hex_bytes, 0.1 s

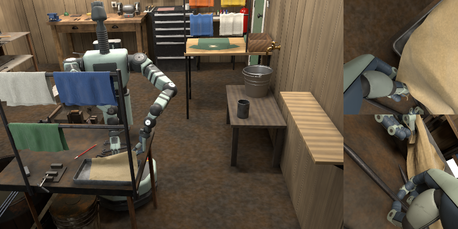R -349 1006 1387, 0 100 1, 13 1 -99, 0, tips 15 29 90, 16 46 91, 5 36 58, -8 34 52. L -266 947 1330, -89 41 -21, -44 -88 19, 0, tips 12 -39 105, 19 -44 106, 3 -38 104, -11 -38 102. Base. Camera 1724, -2 47 88, 100 4 0

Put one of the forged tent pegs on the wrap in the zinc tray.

800800800800800800FFF8008008008008008008008007ED8008007F2800800800800800800FFF800800800800800800800800800800800800800800800
